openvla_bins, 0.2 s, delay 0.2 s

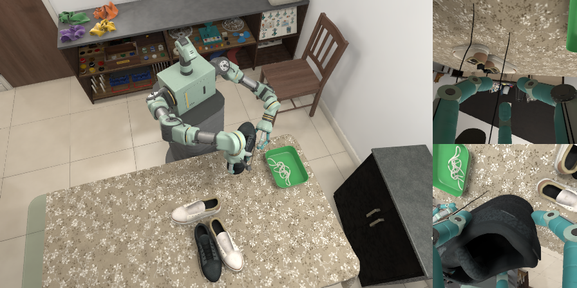R 87 79 1279, 9 36 93, -98 18 3, 90, tips 0 -58 146, 46 21 146, -47 21 147. L 234 11 1557, -31 94 12, 84 21 51, 39, tips 0 28 146, 24 -14 147, -24 -14 147. Base. Camera 1564, -1 -52 -85

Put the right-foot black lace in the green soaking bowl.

128 128 128 128 128 128 135 128 128 128 128 128 128 128 128 128 122 144 129 125 200 141 72 128 128 128 128 128 128 128 128 128 128 128 128
